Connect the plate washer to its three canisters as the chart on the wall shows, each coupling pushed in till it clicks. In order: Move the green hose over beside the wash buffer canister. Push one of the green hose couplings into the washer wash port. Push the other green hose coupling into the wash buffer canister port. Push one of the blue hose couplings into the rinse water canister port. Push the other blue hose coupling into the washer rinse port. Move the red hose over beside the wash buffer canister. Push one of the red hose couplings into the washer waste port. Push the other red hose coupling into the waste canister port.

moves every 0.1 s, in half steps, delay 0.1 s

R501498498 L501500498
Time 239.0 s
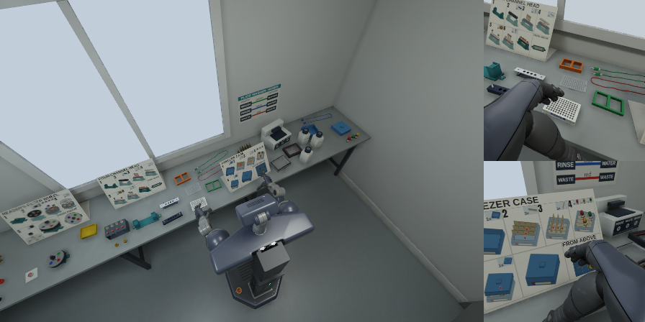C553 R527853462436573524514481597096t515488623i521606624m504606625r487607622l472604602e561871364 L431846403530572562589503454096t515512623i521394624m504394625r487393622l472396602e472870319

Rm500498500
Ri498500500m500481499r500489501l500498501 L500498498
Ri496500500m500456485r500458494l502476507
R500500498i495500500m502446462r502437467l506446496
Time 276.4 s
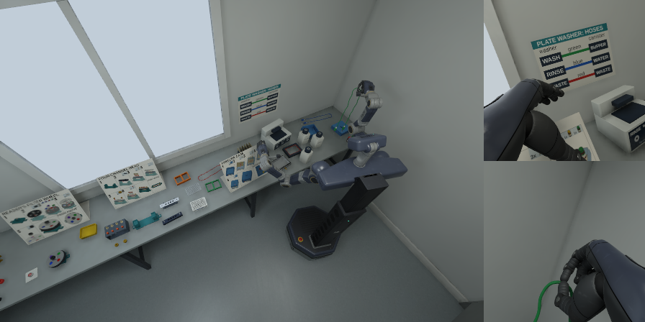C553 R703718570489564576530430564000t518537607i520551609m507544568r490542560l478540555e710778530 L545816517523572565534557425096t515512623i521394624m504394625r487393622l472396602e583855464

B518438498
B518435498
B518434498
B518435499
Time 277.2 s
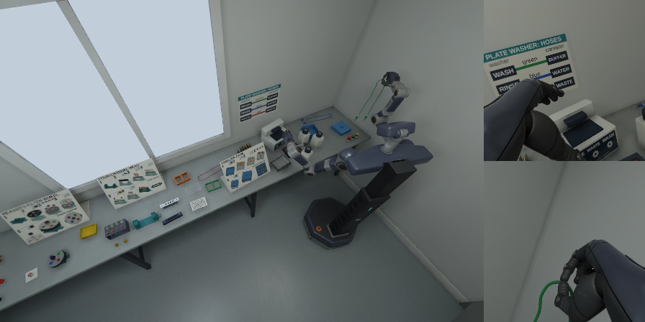C553 R756718596490564576531430564000t518537607i520551609m507544568r490542560l478540555e763777556 L598815544523572565534557425096t515512623i521394624m504394625r487393622l472396602e635855490

B512456499
B510463499
B508471499
B506479499
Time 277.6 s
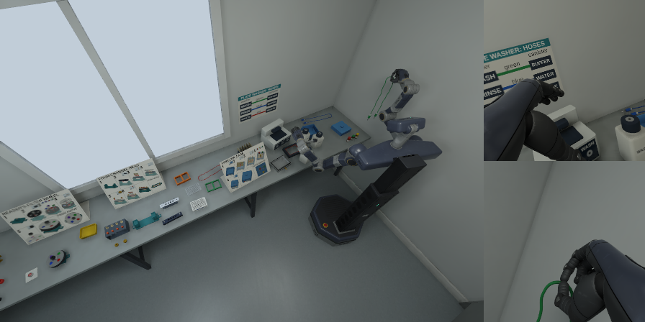C553 R773718604490564576531430564000t518537607i520551609m507544568r490542560l478540555e782777565 L614815552523572565533557425096t515512623i521394624m504394625r487393622l472396602e654855499

B503488500
hold
hold
hold
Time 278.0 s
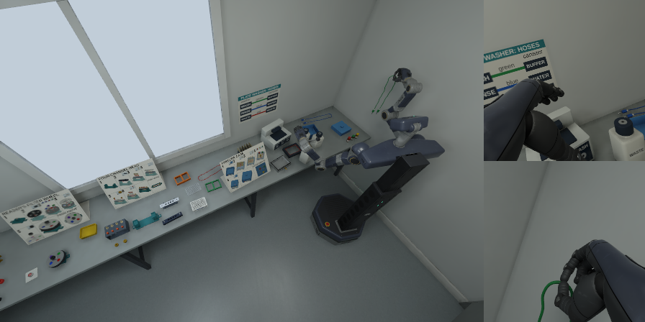C553 R779718606490564576531430564000t518537607i520551609m507544568r490542560l478540555e788777567 L620815555523572565533557425096t515512623i521394624m504394625r487393622l472396602e660855502

hold
hold
hold
hold
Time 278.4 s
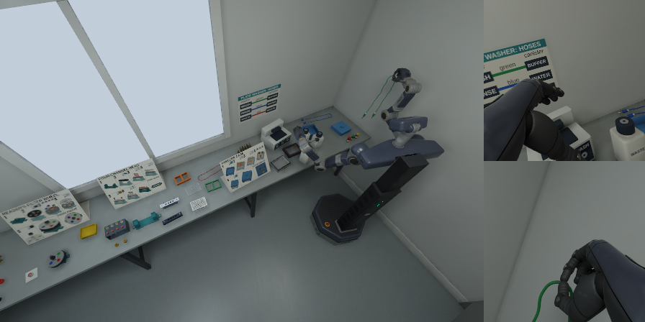C553 R778718606490564576531430564000t518537607i520551609m507544568r490542560l478540555e787777567 L619815555523572565533557425096t515512623i521394624m504394625r487393622l472396602e659855502

hold
hold
hold
hold
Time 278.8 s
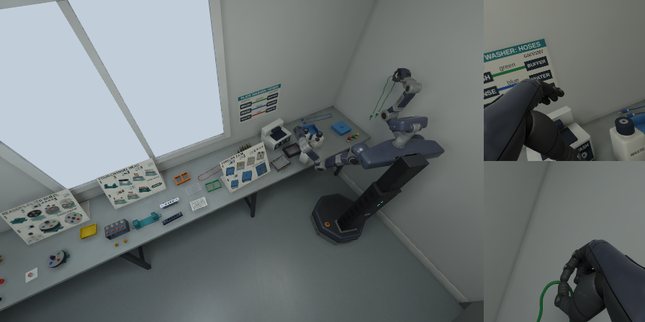C553 R778718606490564576531430564000t518537607i520551609m507544568r490542560l478540555e787777567 L619815555523572565533557425096t515512623i521394624m504394625r487393622l472396602e659855502

L504498499
hold
hold
hold
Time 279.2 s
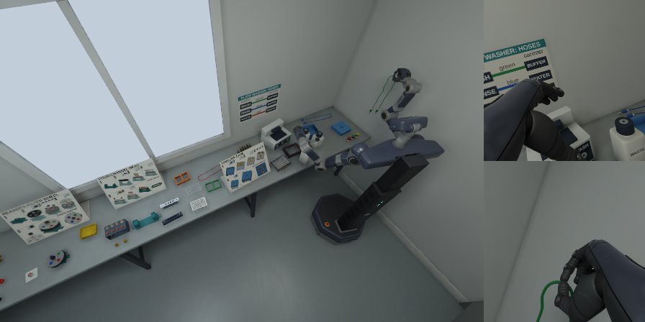C553 R778718606490564576531430564000t518537607i520551609m507544568r490542560l478540555e787777567 L619815555523572565533557425096t515512623i521394624m504394625r487393622l472396602e660855502

hold
hold
hold
hold
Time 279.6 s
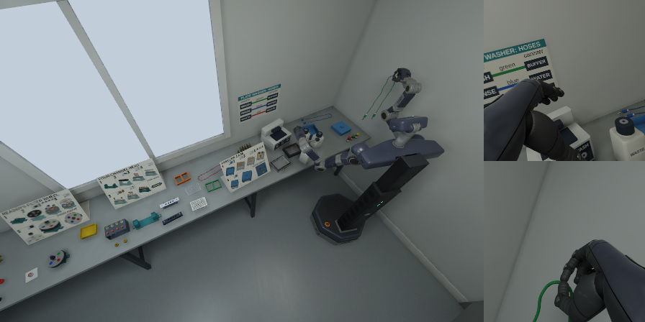C553 R778718606490564576531430564000t518537607i520551609m507544568r490542560l478540555e787777567 L619816555523572565533557425096t515512623i521394624m504394625r487393622l472396602e660855502

hold
hold
hold
hold
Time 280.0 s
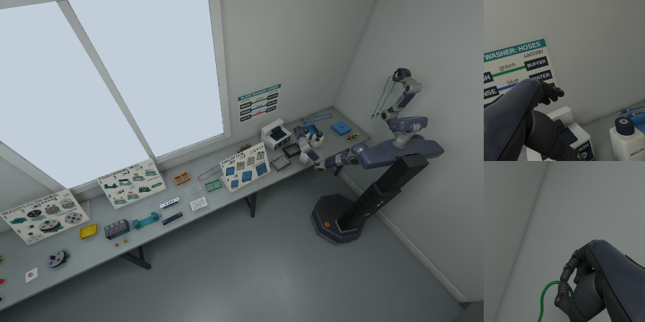C553 R778718606490564576531430564000t518537607i520551609m507544568r490542560l478540555e787777567 L619816555523572565533557425096t515512623i521394624m504394625r487393622l472396602e660855502

hold
hold
hold
hold
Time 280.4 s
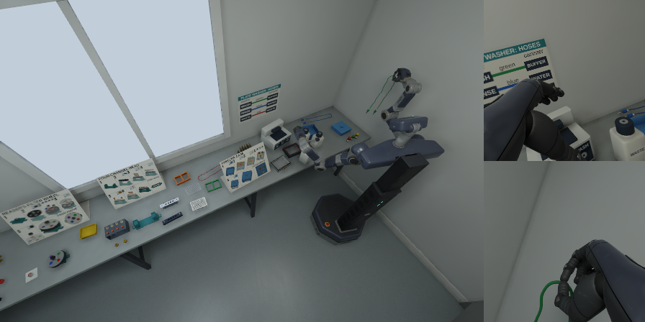C553 R778718606490564576531430564000t518537607i520551609m507544568r490542560l478540555e787777567 L619815555523572565533557425096t515512623i521394624m504394625r487393622l472396602e660855502

hold
hold
hold
hold
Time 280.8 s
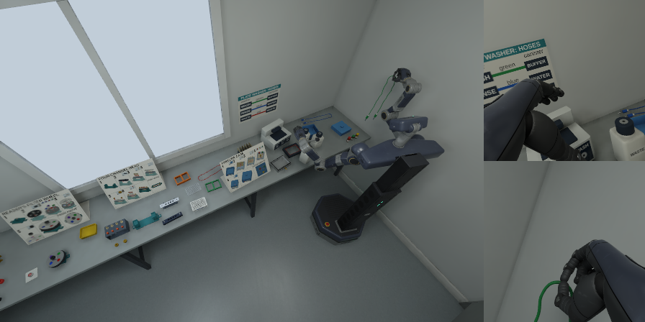C553 R778718606490564576531430564000t518537607i520551609m507544568r490542560l478540555e787777567 L619815555523572565533557425096t515512623i521394624m504394625r487393622l472396602e660855502

hold
hold
hold
hold
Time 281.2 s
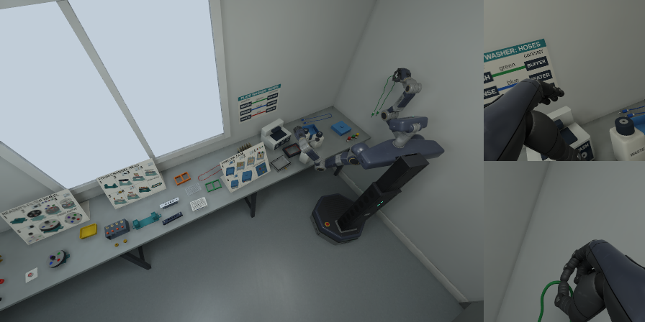C553 R778718606490564576531430564000t518537607i520551609m507544568r490542560l478540555e787777567 L619815555523572565533557425096t515512623i521394624m504394625r487393622l472396602e660855502

hold
hold
hold
hold
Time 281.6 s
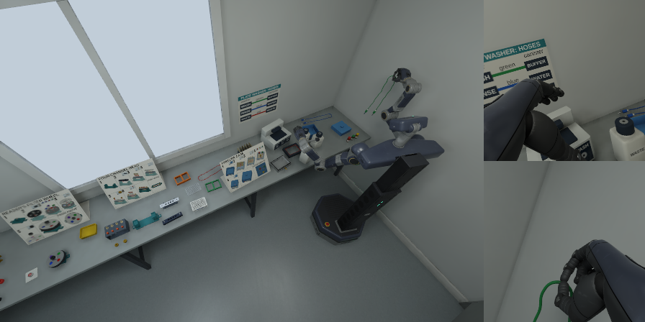C553 R778718606490564576531430564000t518537607i520551609m507544568r490542560l478540555e787777567 L619815555523572565533557425096t515512623i521394624m504394625r487393622l472396602e660855502

hold
hold
hold
hold
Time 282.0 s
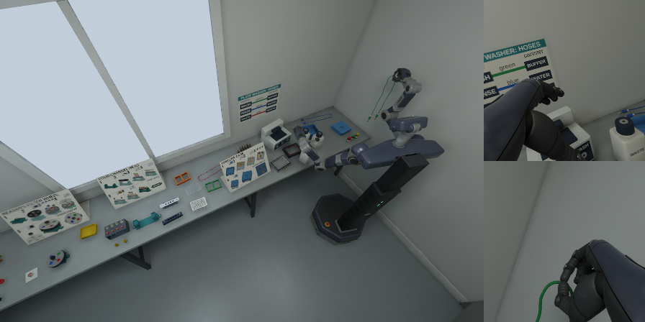C553 R778718606490564576531430564000t518537607i520551609m507544568r490542560l478540555e787777567 L619815555523572565533557425096t515512623i521394624m504394625r487393622l472396602e660855502

hold
hold
hold
hold
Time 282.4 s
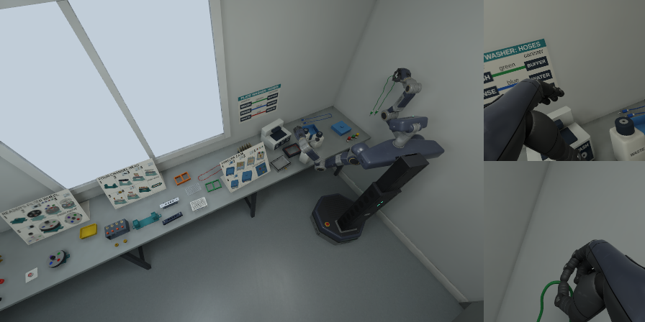C553 R778718606490564576531430564000t518537607i520551609m507544568r490542560l478540555e787777567 L619815555523572565533557425096t515512623i521394624m504394625r487393622l472396602e660855502

hold
hold
hold
hold
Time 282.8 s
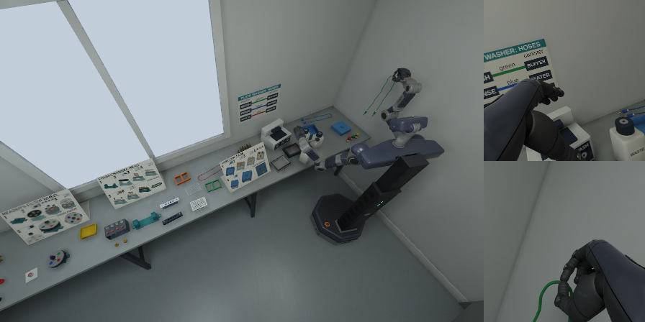C553 R778718606490564576531430564000t518537607i520551609m507544568r490542560l478540555e787777567 L619815555523572565533557425096t515512623i521394624m504394625r487393622l472396602e660855502

hold
hold
hold
hold
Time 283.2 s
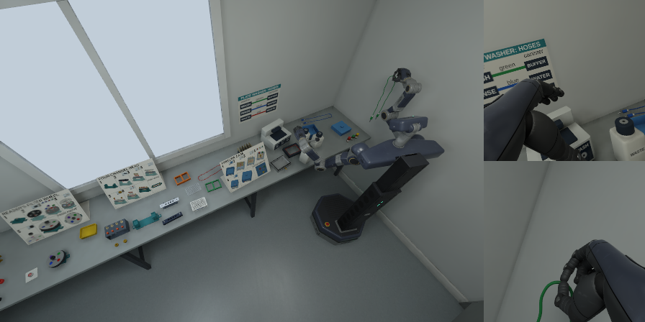C553 R778718606490564576531430564000t518537607i520551609m507544568r490542560l478540555e787777567 L619815555523572565533557425096t515512623i521394624m504394625r487393622l472396602e660855502

hold
hold
hold
hold
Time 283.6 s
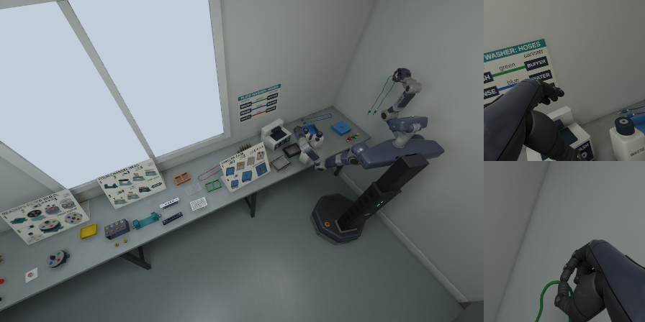C553 R778718606490564576531430564000t518537607i520551609m507544568r490542560l478540555e787777567 L619815555523572565533557425096t515512623i521394624m504394625r487393622l472396602e660855502

hold
hold
hold
hold
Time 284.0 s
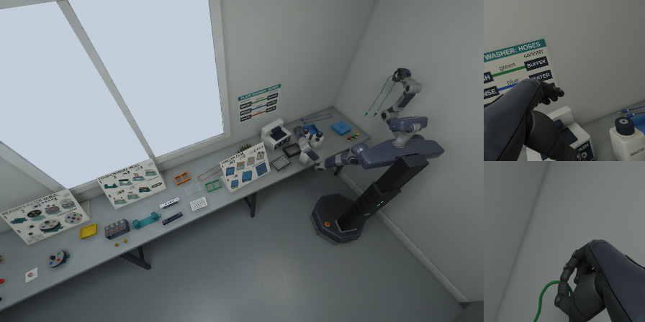C553 R778718606490564576531430564000t518537607i520551609m507544568r490542560l478540555e787777567 L619815555523572565533557425096t515512623i521394624m504394625r487393622l472396602e660855502

hold
hold
hold
hold
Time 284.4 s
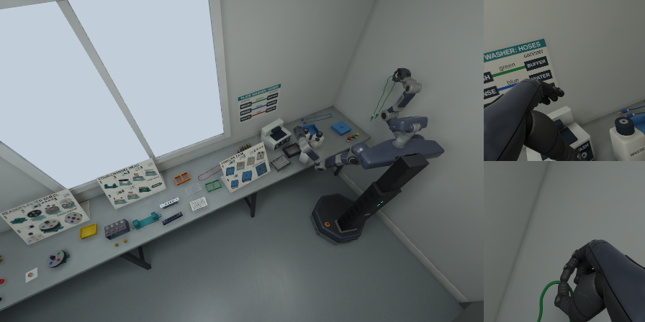C553 R778718606490564576531430564000t518537607i520551609m507544568r490542560l478540555e787777567 L619815555523572565533557425096t515512623i521394624m504394625r487393622l472396602e660855502

hold
hold
hold
hold
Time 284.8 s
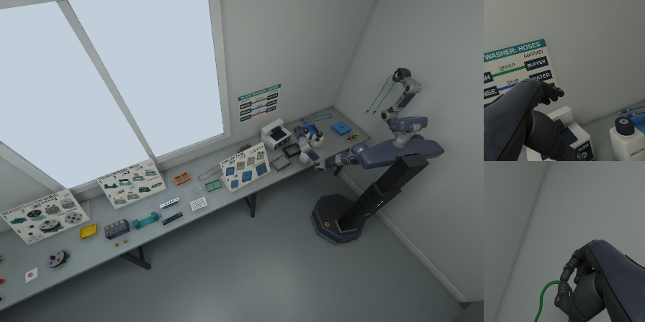C553 R778718606490564576531430564000t518537607i520551609m507544568r490542560l478540555e787777567 L619815555523572565533557425096t515512623i521394624m504394625r487393622l472396602e660855502

hold
hold
hold
hold
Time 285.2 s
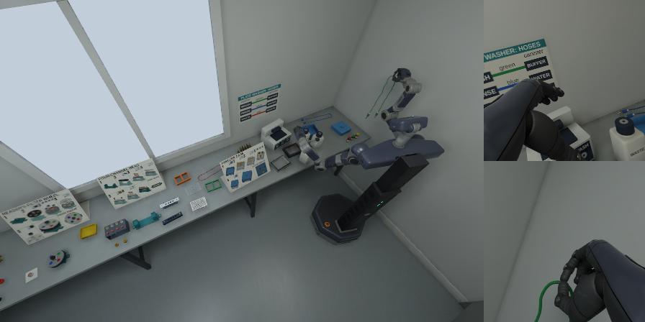C553 R778718606490564576531430564000t518537607i520551609m507544568r490542560l478540555e787777567 L619815555523572565533557425096t515512623i521394624m504394625r487393622l472396602e660855502

hold
hold
hold
hold
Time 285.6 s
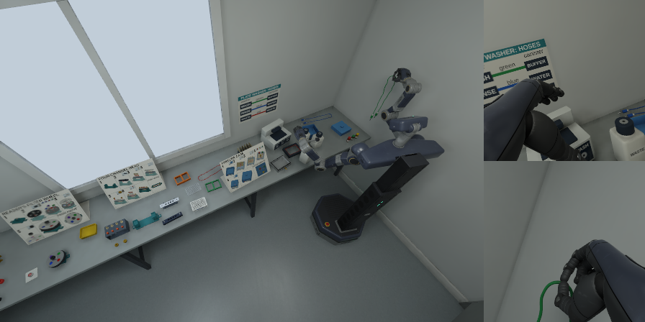C553 R778718606490564576531430564000t518537607i520551609m507544568r490542560l478540555e787777567 L619815555523572565533557425096t515512623i521394624m504394625r487393622l472396602e660855502

hold
hold
hold
hold
